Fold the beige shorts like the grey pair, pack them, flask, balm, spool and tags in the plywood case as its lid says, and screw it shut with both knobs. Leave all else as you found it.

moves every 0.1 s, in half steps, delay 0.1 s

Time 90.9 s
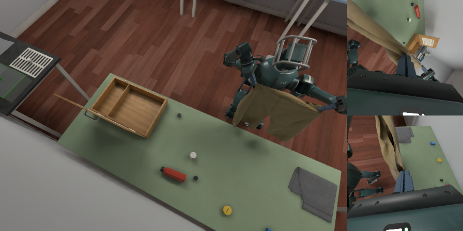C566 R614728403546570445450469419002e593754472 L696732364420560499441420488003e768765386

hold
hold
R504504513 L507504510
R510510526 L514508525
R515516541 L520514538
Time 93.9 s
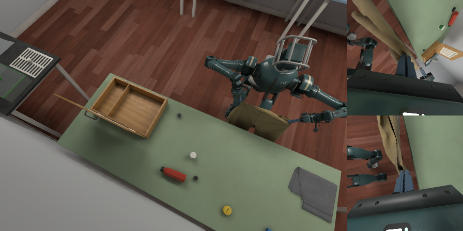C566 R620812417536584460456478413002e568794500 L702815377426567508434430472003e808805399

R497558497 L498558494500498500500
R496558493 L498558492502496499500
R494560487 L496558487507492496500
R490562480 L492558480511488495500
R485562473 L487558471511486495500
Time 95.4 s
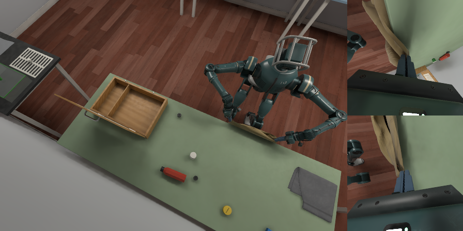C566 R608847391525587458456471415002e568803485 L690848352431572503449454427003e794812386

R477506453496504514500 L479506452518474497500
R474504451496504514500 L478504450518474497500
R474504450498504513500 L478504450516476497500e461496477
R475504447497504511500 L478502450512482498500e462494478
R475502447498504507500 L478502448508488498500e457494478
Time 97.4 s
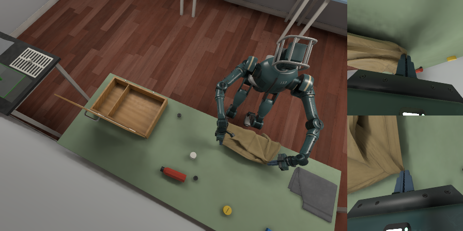C566 R586850346512589455457464417002e587804446 L669850309433574499468470410003e748813371

L500500500
hold
hold
hold
L502498499495496497500
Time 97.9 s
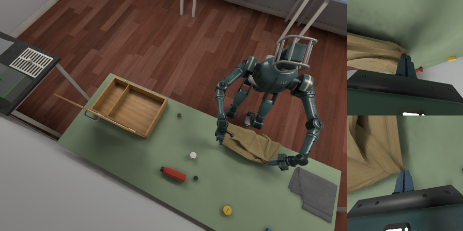C566 R586850346512589455457464417002e587804446 L669850309433574499468470410003e749813371

L502496499490494495500
L502492499486494494500
L503490501481494493500e531482499
L504490501478492490500
L504490501476490489500
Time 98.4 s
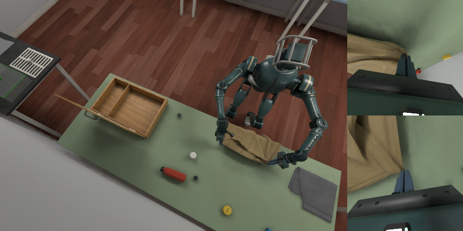C566 R586850346512589455457464417002e587804446 L670848309438577484471459414003e756809372

L503492501474490489500
L503492501474492489500
L504492501476490489500
L504494501476490489500
L506496500476490489500
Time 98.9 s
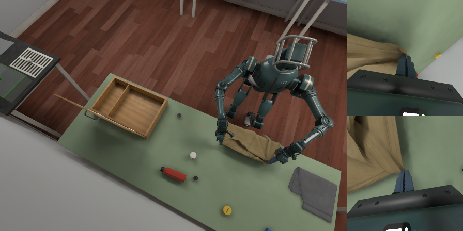C566 R586850346512589455457464417002e587804446 L670846310448576462472442423003e762805372

L507496502476490489500
R498500501 L507496502476488489500
L509498501476484489500
L509498501477482488500
L509500501477482488500
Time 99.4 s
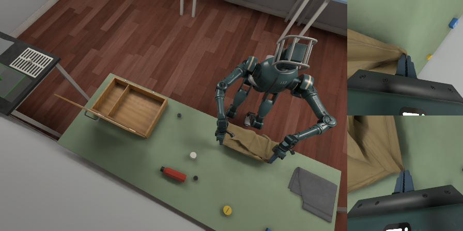C566 R587850346512589455457464417002e587804446 L672845312462569439475428435003e763802373

L509500501478482490500e487494498
L509500503478480490500e485492498
L511500503478480490500
L512502505477480488500
L512504505480482490500
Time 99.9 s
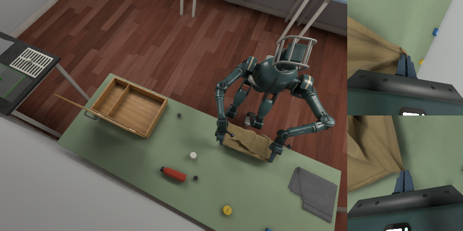C566 R587850346513589455457464417002e587805446 L673846313476559423478419445003e758801372

L511504503481484491500
L511504503485486492500
L511502501489488493500
hold
hold
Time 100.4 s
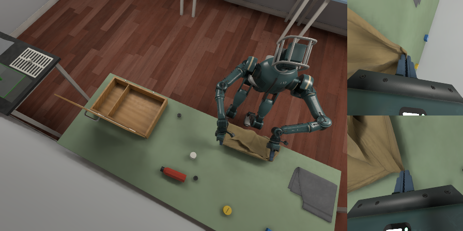C566 R587850346513588455457464417002e587804446 L674846315486551415478415453003e754802371

hold
hold
hold
hold
hold
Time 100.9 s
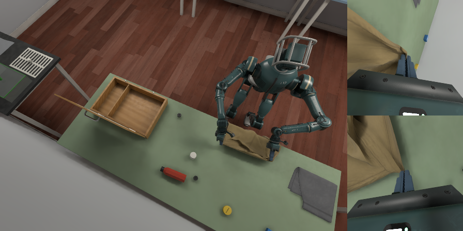C566 R587850346513588455457464417002e587805446 L674846315486551415478415453003e754802371

hold
hold
hold
hold
hold
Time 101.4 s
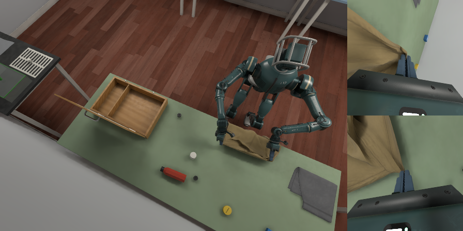C566 R587850346513588455457464417002e587805446 L674846315486551415478415453003e754802371

hold
L505504494501498497500
L501508491507498496500
L496512489511498495500
L495516489515500493500
L494518487519502494500
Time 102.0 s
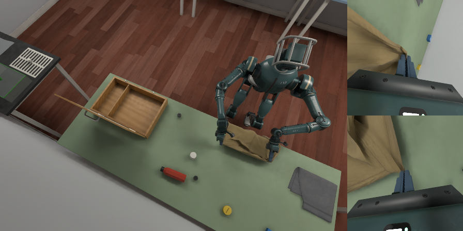C566 R587850346513589455457464417002e587805446 L673849313487557419475419447003e752802371

L491518486519502494500
L489518487519502494500
L490520488521504493500
L490518488518504492500
L491516490517502493500
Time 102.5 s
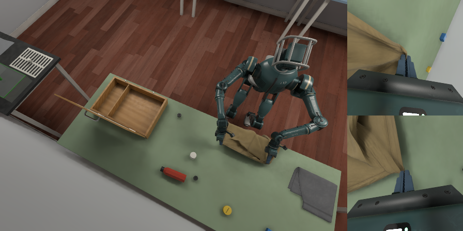C566 R586850346512589455457464417002e587804446 L670853310487571431469431434003e747803371

L492514494513502496500
L496510495510502497500
hold
L499500498502500499500
hold
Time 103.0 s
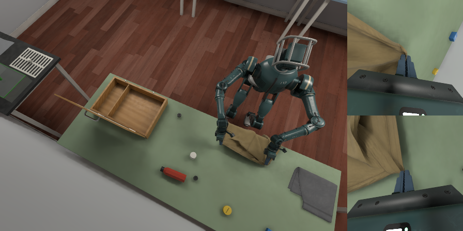C566 R586850346512589455457464417002e587804446 L668855309488577437467437430003e744803371

hold
L502502499500500500530
hold
hold
L499500498
hold
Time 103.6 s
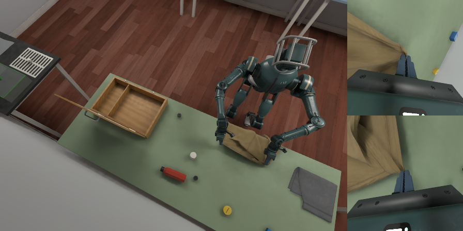C566 R586850346512589455457464417002e587804446 L668855309488577437467437430003e744804371

L500500500
hold
hold
hold
hold
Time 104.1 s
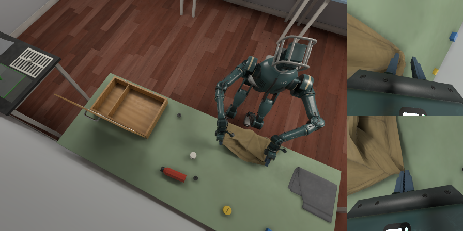C566 R586850346512589455457464417002e587804446 L669855309488577437467437430033e744804371

L501492504502502499500
L503486510504502499503e504482501
L504478513506502498500e504478501
L503472518510504499503
L503468516510504499500
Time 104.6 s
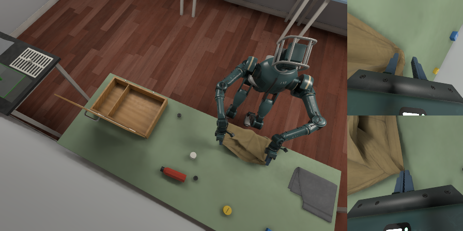C566 R586850346512589455457464417002e587804446 L669851311488579440465440428039e746800371

L502468512512502498504
L500470508516502497500
L498474507522504497504
L495476506524504497500
L493476504526502496504
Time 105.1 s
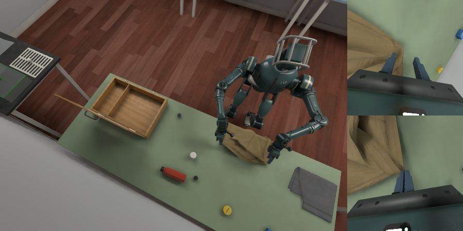C566 R586850346512589455457464417002e587804446 L669843314488589456462455420047e743796372

L489476504525502494500
L488478502524504495503
L487480498522504497500
L486484496522502497500
L489490497516502497500
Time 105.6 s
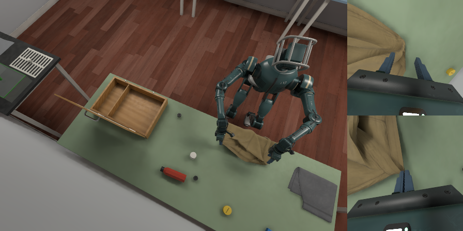C566 R586850346512589455457464417002e587804446 L666837314490596475458474413054e727794375

L493494498510502497500
L497496497506500498500
hold
hold
hold
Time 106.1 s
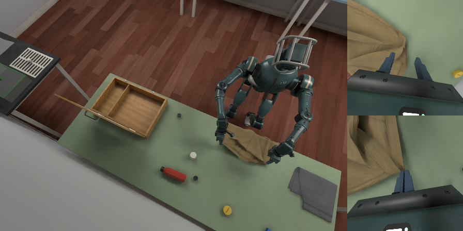C566 R586850346512589455457464417002e587804446 L665835314492598483457481412054e719794378

hold
hold
hold
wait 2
L498506501498504501500
L495512504497510503492
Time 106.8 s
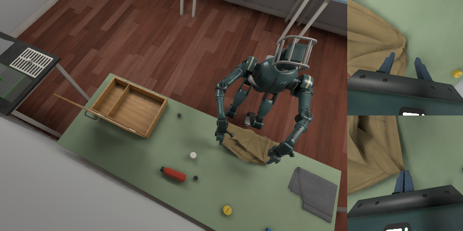C566 R586850346512589455457464417002e587804446 L665836314492598482457480412054e720794377

L489518505495516504500
L485522507493522504486
L484526509493526504500
L484528509493526504493
L483528507493524504500
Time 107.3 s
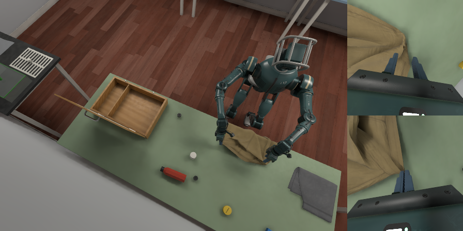C566 R586850346512589455457464417002e587804446 L661842316484596479440473425031e728798374

L483526507493522504497
L487520506493518504500e520506496
L491512505495514504500
L497506503
hold
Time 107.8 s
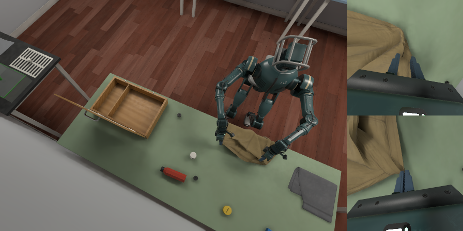C566 R586850346512589455457464417002e587804446 L658847317478595477430468436028e731800373

hold
hold
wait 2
L499504498
L499506498
L497508499
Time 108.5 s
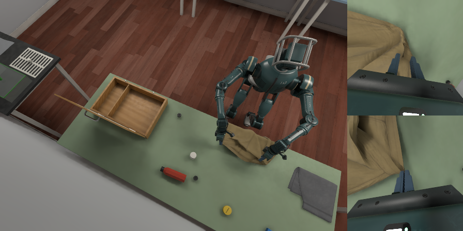C566 R586850346512589455457464417002e587804446 L658848317478595477430468436028e731801373

L497510497
L497512497
L497512497
L497510497
L497510499
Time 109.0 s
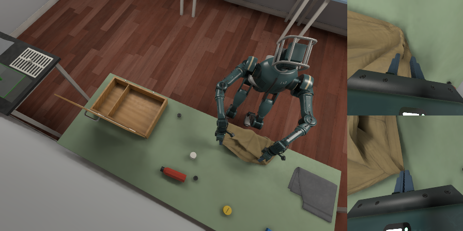C566 R586850346512589455457464417002e587804446 L657851316478595477430468436028e729802373

L497510499
L497510497
L497512497
R500500500 L497512499
L497510499
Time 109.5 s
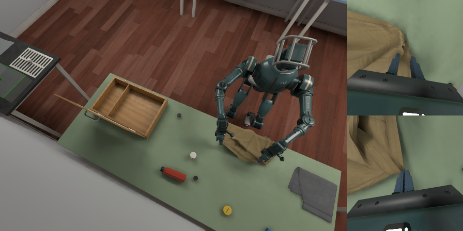C566 R586850346512589455457464417002e587804446 L656854316478595477430468436028e728804374

L497510497
L497510497
L497510497502500499500
L499512498
L497512499
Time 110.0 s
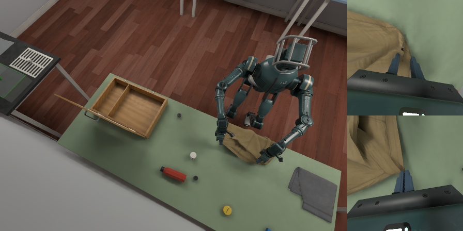C566 R586850346512589455457464417002e587804446 L655857315478595478430469435028e726806374

L497508499
L497506499
hold
hold
hold
L503502501500500500492
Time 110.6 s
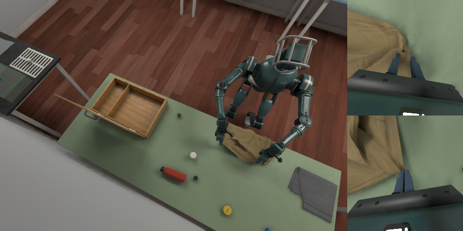C566 R586850346512589455457464417002e587804446 L655858315478595478430469435028e725806374

L505502503500500500483
L506504505
L503504503500500500484
L503504503
L505504503
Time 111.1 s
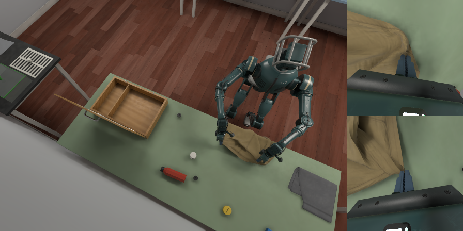C566 R586850346512589455457464417002e587804446 L656859316478595478430469436002e728807374

hold
L501502502
hold
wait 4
L500496500
L500488500
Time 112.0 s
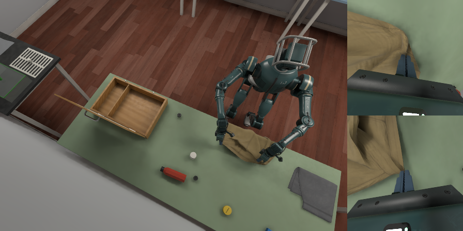C566 R586850346512589455457464417002e587804446 L657859316478595478430469435002e729807374

L501480497
L501474497
L503472495498500501500
L505472494
L506476492
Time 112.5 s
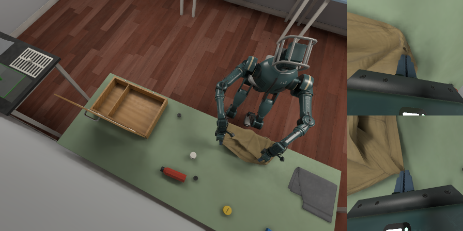C566 R586850346512589455457464417002e587804446 L657853315478595477430468436002e729804373

L506482492
L508486491504494505500
L512488490507486510500
L515488487508482512500
L519490486507482510500
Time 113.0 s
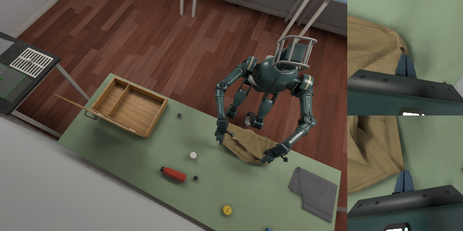C566 R586850346512589455457464417002e587804446 L660848313475594479437467430002e731803373

L521494485507484510500
L521496485507486510500
L519498486506488506500e510494499
Re500492500 L513498489504492505500
hold
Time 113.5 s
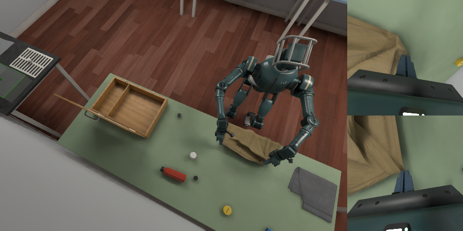C566 R586850346512589455457464417002e587804446 L665847309469593481449467420002e735802372

hold
hold
hold
hold
hold
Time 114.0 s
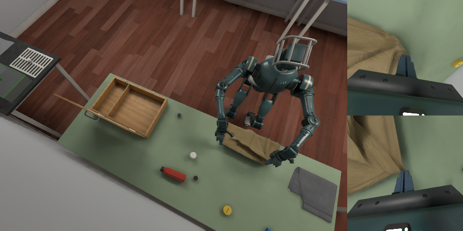C566 R586850346512589455457464417002e587803446 L665847309469593481450467420002e735802372

hold
hold
hold
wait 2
R498504501 L502504499
R497508499 L503506497500498500500
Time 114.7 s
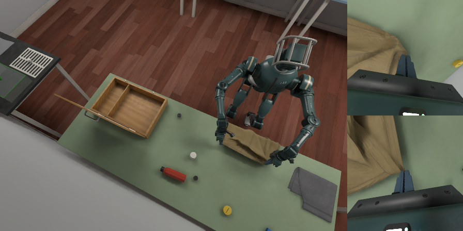C566 R586851346512589455457464417002e587803446 L665847309469593481450467420002e735802372

R497516499 L505510496
R499520498499498503500 L505514496
R498524501 L505516494498500501500
R496526501 L506516494498498501500
R496524499 L507516496498498501500
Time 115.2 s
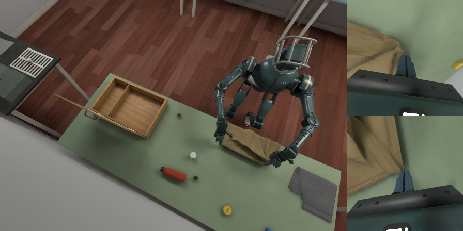C566 R586856346512589455458463417002e587806446 L666850308468593480451466420002e736804372

R497520499 L507514496
R498516501 L506512494
R496512501 L505508494
R496506501
hold
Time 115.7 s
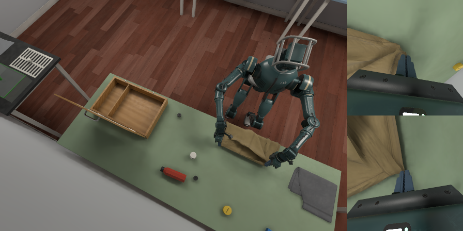C566 R586860346512588455458463417002e587808446 L667853307468592480451465420002e737806372

hold
R498500501500500500526
L504500499
hold
hold
L500500500
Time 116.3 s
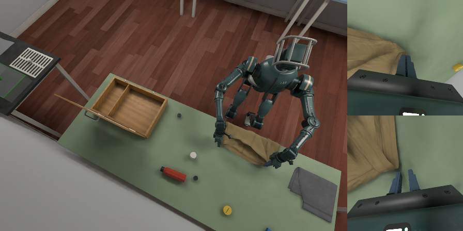C566 R585860346512588455458463417027e587808446 L668853307468593479451465420002e737806372

hold
hold
R500500500
hold
hold
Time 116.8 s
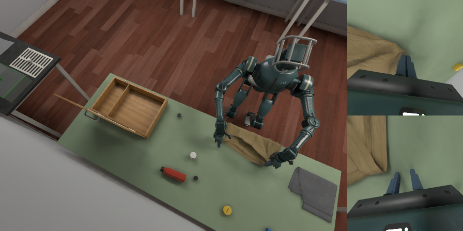C566 R585860346512588455458463417028e587808446 L668853307468593480451466420002e737806372

R500496500502506499500
R498488501503514497504
R498480501505520494500
R498476501506526494504
R498474501506532494500
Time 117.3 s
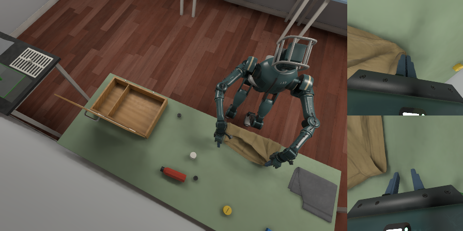C566 R585857346509589456448467422035e587805445 L667853307468593480451466420002e737806372

R498474501506534492503
R499478503506534492500
R499482503506534492500
R499486503505534490500
R497490503503534491504
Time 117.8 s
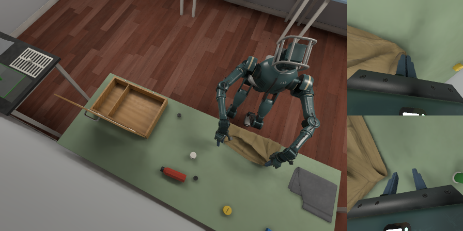C566 R585850347503591459423476441038e589801444 L668853307468593480451466420002e737806372

R499490503502536493500
R499490503500536494500
R501492502500534492500
R499494504501534491504
R501494504501534491500
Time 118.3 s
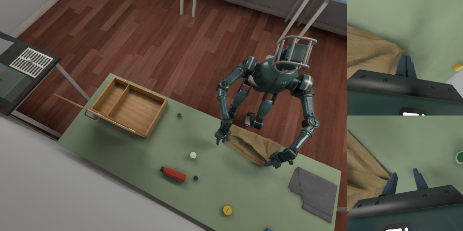C566 R584848347496592461406483470046e589799444 L667853307468593480451466420002e737806372

R501494504502536493500
R502494506502536493500
R502494506501534491504
R502496508501534491500
R504496507501534491500
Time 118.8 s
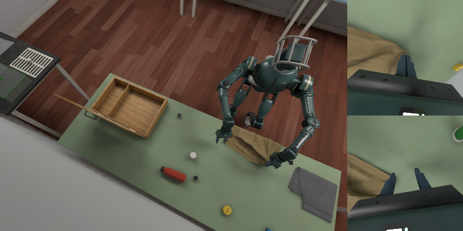C566 R585846349491593464400491503050e590797444 L667853307468593480451466420002e737806372

R504496505500534494500
R504498507502534493504
R504500507501534491500
R504500505500530494500
R502500506501522496500
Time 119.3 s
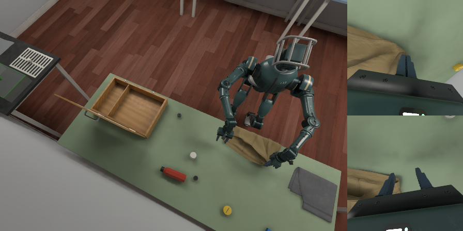C566 R586846351487594469406498534054e591795443 L667853307468593480451466420002e737806372

R502500506501516496500
hold
R500500500500502500500
hold
hold
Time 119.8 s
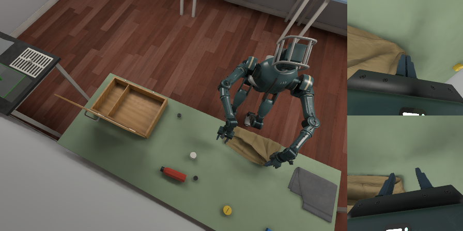C566 R586846351485594470410500544054e591795443 L668853307468593480451466420002e737806372

hold
R505500503502496499500
R510500505504490499500
R517502507508484498500
R520506510510478497497
R524510511510474499500
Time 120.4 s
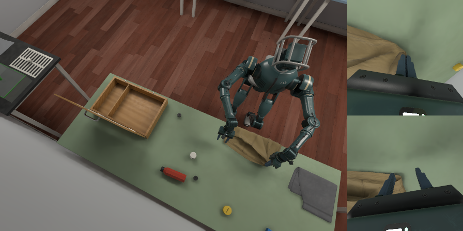C566 R589846353489596473406499535054e591795443 L667853307468593480451466420002e737806372

R524514511512472498500
R524516511511472496500
R524520509511472496497
R521522508512472498500
R521522506510474499500
